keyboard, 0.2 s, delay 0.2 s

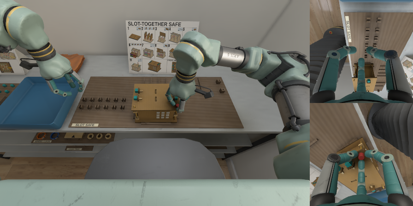R 96 418 286, 0 100 -3, -86 -1 -51, 21, tips 0 -19 146, 16 9 146, -16 10 146. L -324 364 327, 1 100 0, -50 0 87, 29, tips 0 23 146, 19 -11 147, -20 -11 147. Base. Head 0 54. Camera 561, 0 82 58, 100 0 0

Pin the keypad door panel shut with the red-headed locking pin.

R> d1 r18 z4 L> x1
